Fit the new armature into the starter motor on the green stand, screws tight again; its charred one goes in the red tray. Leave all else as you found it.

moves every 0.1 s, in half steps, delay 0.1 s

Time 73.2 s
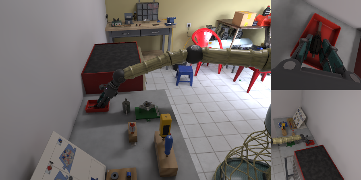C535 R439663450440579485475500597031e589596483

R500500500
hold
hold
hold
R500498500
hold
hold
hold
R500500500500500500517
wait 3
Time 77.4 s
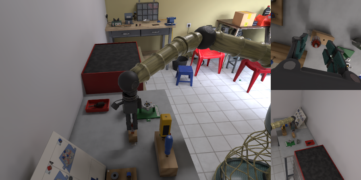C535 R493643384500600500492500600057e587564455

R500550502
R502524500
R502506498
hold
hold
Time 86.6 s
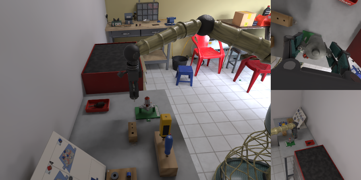C535 R498628437499600500492500600078e602554494

R573466489e537464536
R546498491e519486521
R523520495e506504513
R508518499
hold
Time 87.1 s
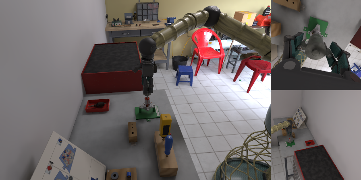C535 R515623434500600500491500600078e610546504

hold
hold
hold
R498516498
R499534496
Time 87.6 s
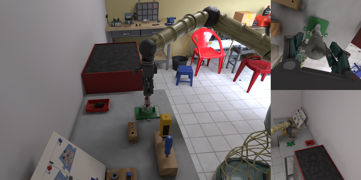C535 R515623434500600500492500600078e610546504

R498550498
R498556500e490526502
R500550500e491528505
R500542500e493522503
R502532498e496512501
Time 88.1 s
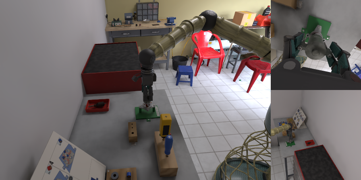C535 R514636434500600500492500600078e608552504

R502520498e496510501
R500508498
hold
hold
hold
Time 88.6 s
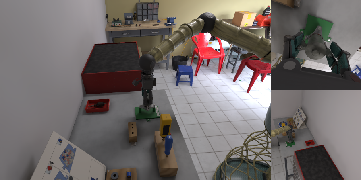C535 R514642434500600500492500600078e607555504

R502498500500508500500
R502498500500516500500
R502498500500516500500
R502498500500514500500
R502502500500510500500
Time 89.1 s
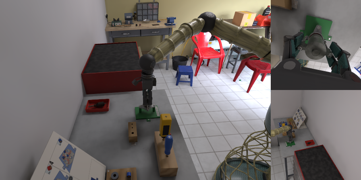C535 R514642434500600500502500600078e607554504

R500504500
R500506498
R500506498
R502504500500494500500
R500502500500486500500
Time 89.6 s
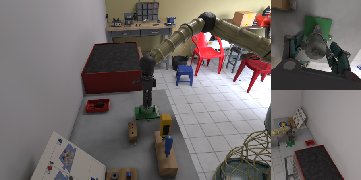C535 R515644434500600500503500600078e607554504

R500502500500482500500e499508504
R500502498500484500500
R500502500500490500500
hold
hold
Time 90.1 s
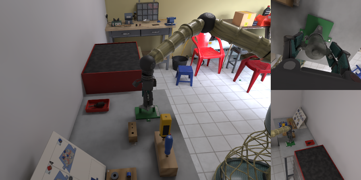C535 R514644434500600500492500600078e607555504

R500498500
hold
hold
hold
R500500498500500500522
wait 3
R500498500
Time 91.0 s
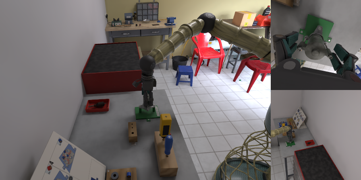C535 R514644434500600500492500600101e607555504

R500484500
R502462500
R504426490e511468496
R505396479e512456488
R514400448e505452470
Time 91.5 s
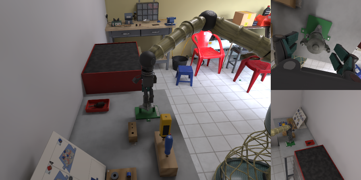C535 R515635433500600500492500600100e608551504

R521422414500502500500e497456455
R526442389e487462439
R529452379e484466433
R531458377500502498500e483470427
R531460377e483472425
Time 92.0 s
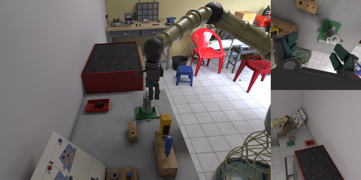C535 R520615410500600500493500600100e607539491

R529462377500502500500e486474423
R529460379e488474421
R527468391500502500500e489482427
R522480408e491488438
R515504442
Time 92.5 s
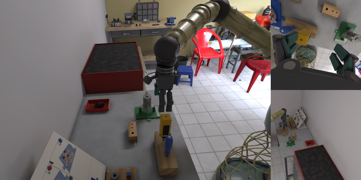C535 R529604375500600501495499600100e603531466

R506524473498500500500
R501524492
hold
hold
hold
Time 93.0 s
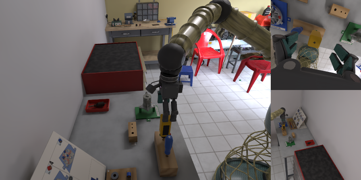C535 R530607369500600500495500600100e602532463

hold
hold
hold
R502500502
hold
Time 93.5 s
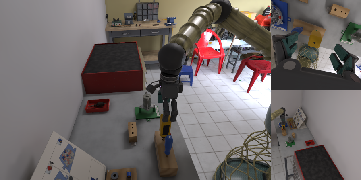C535 R530607369500600500495500600100e602532464

hold
hold
R501522494500500500470
R502548490502498500500e487522494
R501584492e481536495
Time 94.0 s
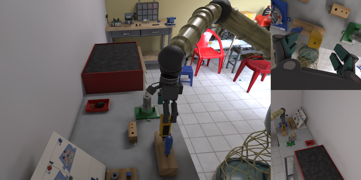C535 R530612368500600501494500600090e600534463

R501604496e478542499
R500592500e480538499
R500562500e488526500
R502528500
hold
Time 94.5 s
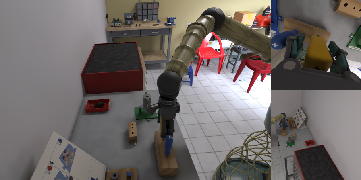C535 R530632368500600501494499600070e596543462

R500498500
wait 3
R500498500
hold
R500498498
hold
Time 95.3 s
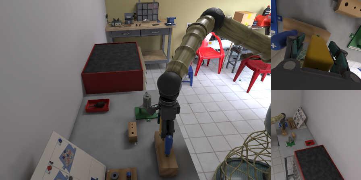C535 R530632368500600501494499600070e596542462

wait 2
R500500500500500500460
R500500500500500500460
R500500500500500500460
R500500500500500500460
R502500498500500500460
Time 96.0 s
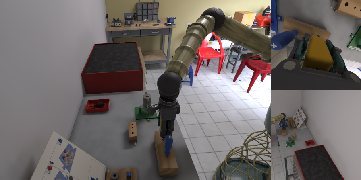C535 R530632368500600501494499600042e596542462

R502500498500500500490
R500490498500500500490
R500472498500500500490
R500438498e512476502
R502406500e518464503
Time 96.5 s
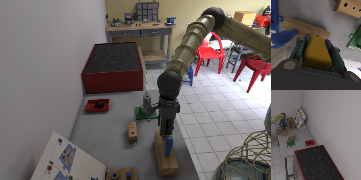C535 R530628368500600501494499600042e598539462

R501390508e523458508
R497388520e526458512
R489408543e524470526
R482432574e523480548
R476456600e522490564
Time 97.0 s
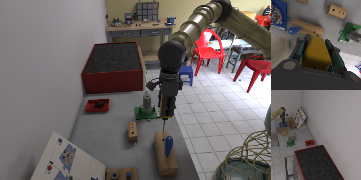C535 R529603372499600501494499600042e603531466

R475472611e521498570
R474478615e521502570
R474478613e522504566
R474478613e523506562
R474478613500500500500e523506558
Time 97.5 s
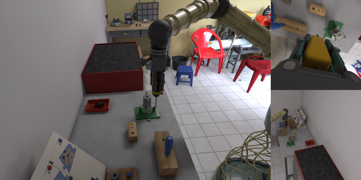C535 R523595402500600500494500600042e609531485

R474478615e524508556
R474478613e523508550
R476484602e518510543
R481494582
R487508557
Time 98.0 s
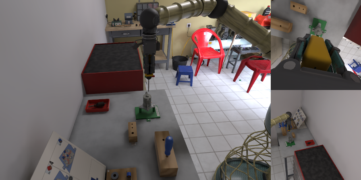C535 R515590436500600500494500600042e616534502

R493522529
R498522510
R500510500
hold
R502496498
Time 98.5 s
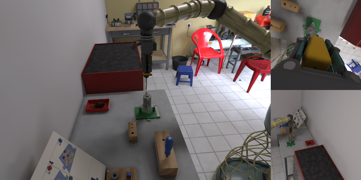C535 R514594442500600500494500600042e616535504

hold
R500500500
R500506500
R500512500
R500518498
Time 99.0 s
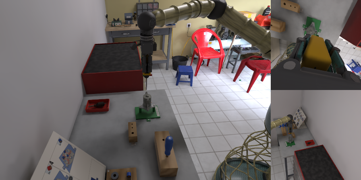C535 R514595442500600500494500600042e616535504

R500520498
R502516498
R502512500
R500514500
R498516500
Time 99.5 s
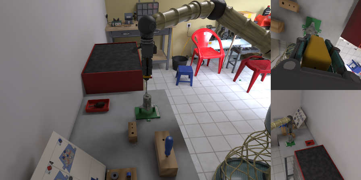C535 R514598442499600500494500600042e616536505

hold
hold
hold
hold
hold
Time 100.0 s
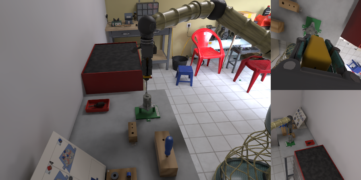C535 R514599442500600500494500600042e616536504

R500514500
hold
R500516500
hold
R500518500
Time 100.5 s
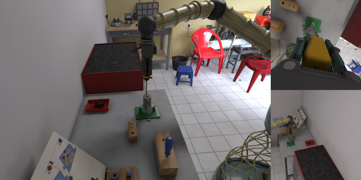C535 R514599442499600500494500600042e616536504

hold
hold
hold
hold
R500518500
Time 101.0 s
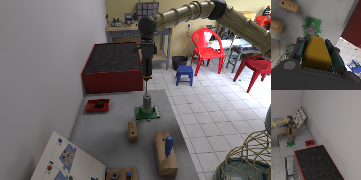C535 R514599442499600500494500600042e616536504

hold
R498518500
hold
hold
R500518500
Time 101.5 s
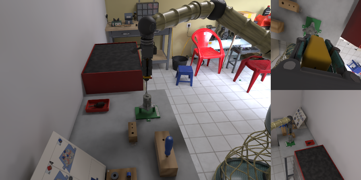C535 R514599442500600500494499600042e616536504

hold
hold
R500518500
hold
R498520500
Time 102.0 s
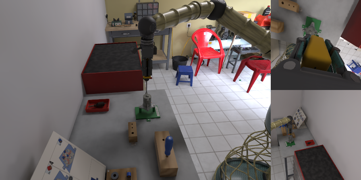C535 R514599442499600500494500600042e616536505

hold
hold
hold
hold
hold
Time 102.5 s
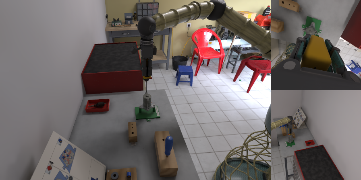C535 R514600442500600500493500600042e616537504

hold
hold
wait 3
R500520500
hold
R500518500
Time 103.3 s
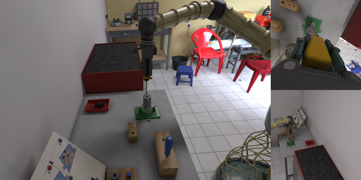C535 R514600442499600500493500600042e616537504

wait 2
R498512502498498498500
R498502500498496498500
R500484498500496498500
R501466492500496500500
R505454470500500502500e499484484
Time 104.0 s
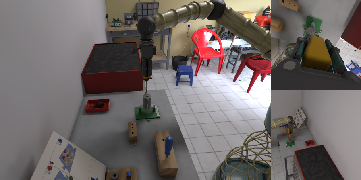C535 R513599442500600500491500600042e616536504

R506460446500504500500e492484470
R507478428500504500500e486484459
R506498424500504500500e484490459
R506518446500504500500e486500474
R504528476e489508492
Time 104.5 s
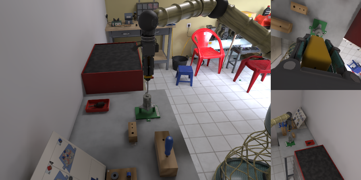C535 R515592428500600500493500600042e614532496

R501520496
R500506500
hold
hold
hold
